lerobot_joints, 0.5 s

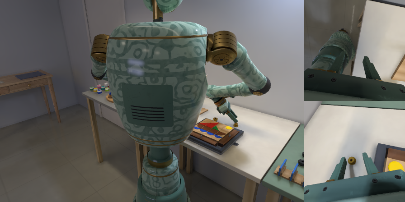R joints 42 42 -76 93 81 -137 18, 369 -374 58, -6 -67 -74, -100 7 1, 44. L joints 57 37 -98 123 79 -99 -5, 273 125 86, 1 1 -100, 81 -58 1, 49. Torso joints 451. Base. Camera -774 -186 628, 89 25 -38, 25 -97 -4
{"right_j1.pos": 41.9, "right_j2.pos": 42.5, "right_j3.pos": -75.8, "right_j4.pos": 92.9, "right_j5.pos": 80.7, "right_j6.pos": -136.9, "right_j7.pos": 18.3, "right_grip.pos": 40, "left_j1.pos": 56.7, "left_j2.pos": 37.1, "left_j3.pos": -97.7, "left_j4.pos": 122.7, "left_j5.pos": 79.3, "left_j6.pos": -99.4, "left_j7.pos": -4.6, "left_grip.pos": 44, "t1.pos": 450.9, "forward.pos": 0.0, "left.pos": 0.0, "turn_left.pos": 0.0}

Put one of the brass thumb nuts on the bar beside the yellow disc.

{"right_j1.pos": 45.0, "right_j2.pos": 34.0, "right_j3.pos": -74.6, "right_j4.pos": 75.3, "right_j5.pos": 90.2, "right_j6.pos": -143.7, "right_j7.pos": 28.6, "right_grip.pos": 40, "left_j1.pos": 56.6, "left_j2.pos": 37.2, "left_j3.pos": -97.7, "left_j4.pos": 122.7, "left_j5.pos": 79.2, "left_j6.pos": -99.4, "left_j7.pos": -4.6, "left_grip.pos": 45, "t1.pos": 450.9, "forward.pos": 0.0, "left.pos": 0.0, "turn_left.pos": 0.0}
